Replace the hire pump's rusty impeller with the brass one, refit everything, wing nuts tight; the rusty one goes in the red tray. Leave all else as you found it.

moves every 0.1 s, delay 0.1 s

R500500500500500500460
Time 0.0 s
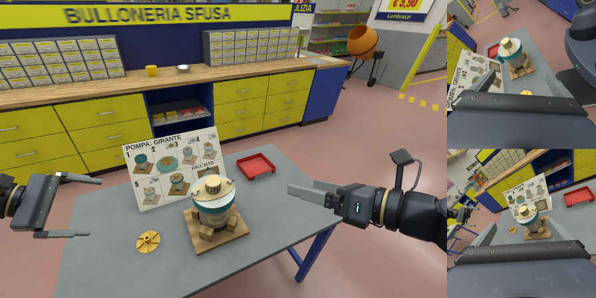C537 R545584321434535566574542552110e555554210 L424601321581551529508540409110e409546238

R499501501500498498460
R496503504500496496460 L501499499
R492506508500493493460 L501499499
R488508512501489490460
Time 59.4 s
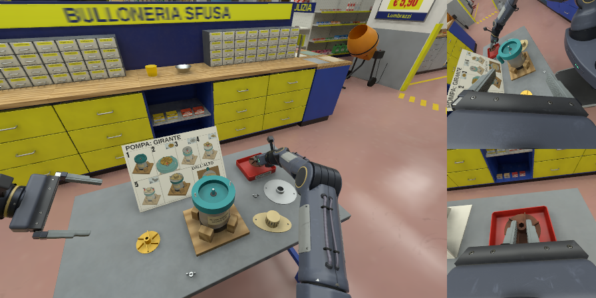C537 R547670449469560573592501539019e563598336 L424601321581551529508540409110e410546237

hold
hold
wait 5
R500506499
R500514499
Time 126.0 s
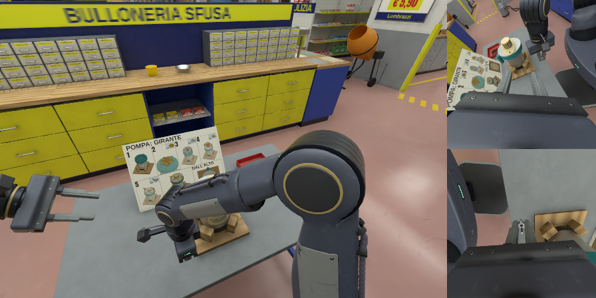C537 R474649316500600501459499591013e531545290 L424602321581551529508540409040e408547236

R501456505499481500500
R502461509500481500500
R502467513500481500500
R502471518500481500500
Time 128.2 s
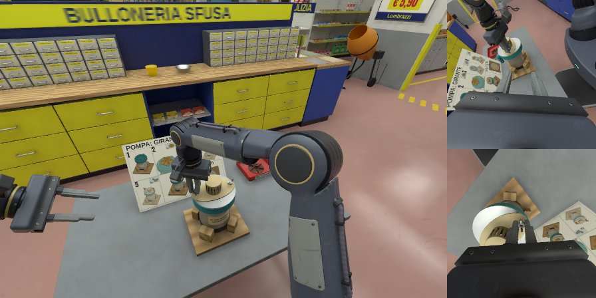C537 R477630357500600501402500521013e534553306 L424602321581551529508540409040e408547236

R502503500
R502503499
R501502499
R501502499
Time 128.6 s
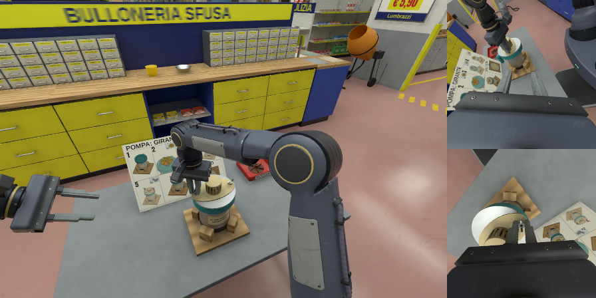C537 R477632357500600501402500521013e534553306 L424602321581551529508540409040e408547236

R501502499
R501503499e502503505
R501504499e502503505
R501504499e500502503
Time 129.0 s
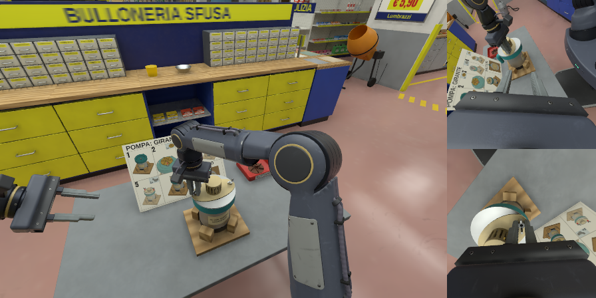C537 R477633357500600501402500521013e535554307 L424602321581551529508540409040e408547236

R501499499
hold
hold
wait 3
R500499499500522500500
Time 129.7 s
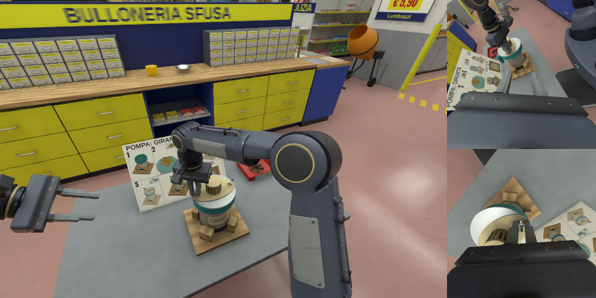C537 R478633357500600501402500521013e535554307 L424602321581551529508540409040e408547236

R500500499500545500500
R500500499500555500500
R500500499500555500500
R500500499500555500500
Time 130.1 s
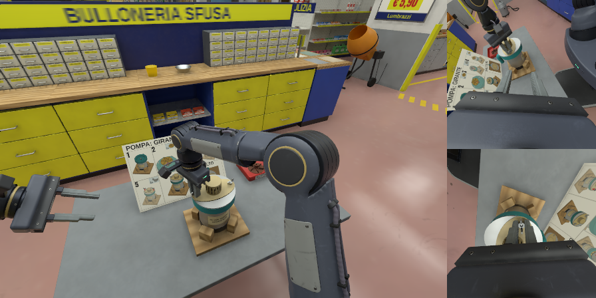C537 R477633357500600500434500575013e532553305 L424602321581551529508540409040e408547236

R500500499500552500527
R500500499500532500500
hold
hold
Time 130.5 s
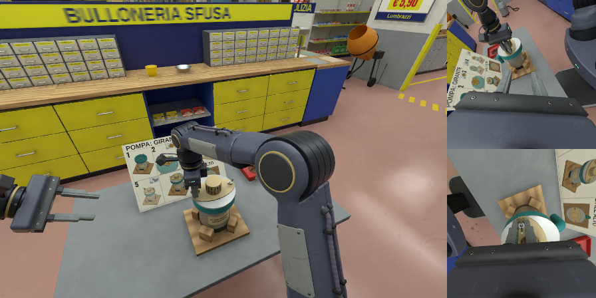C537 R477633357500600500488500599013e528552302 L424602321581551529508540409040e408547236

R500500499500500500500
hold
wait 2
R502499500
R501494504
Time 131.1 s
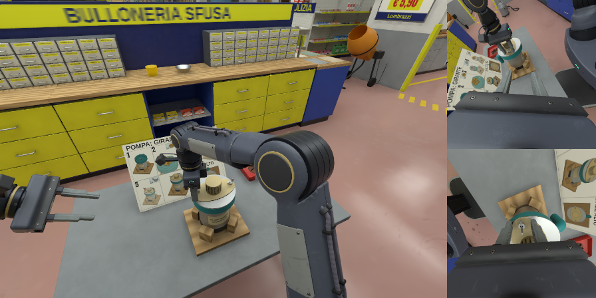C537 R477633357501600500488500599040e528552302 L424602321581551529508540409040e408547236

R500490507500500501500
R500493505
hold
hold
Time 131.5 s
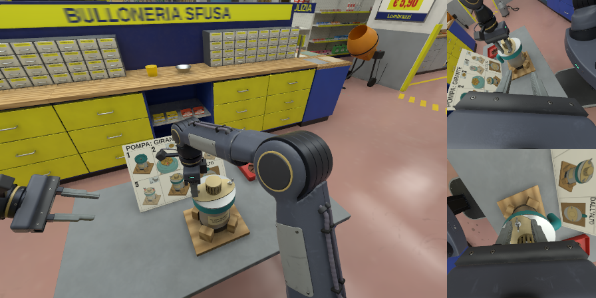C537 R477631359500600500488500599040e527552302 L424602321581551529508540409040e408547236

R501499499
R499499499500499500500
R490499500500496500500
R482499503500493500500
R484499510500492500500
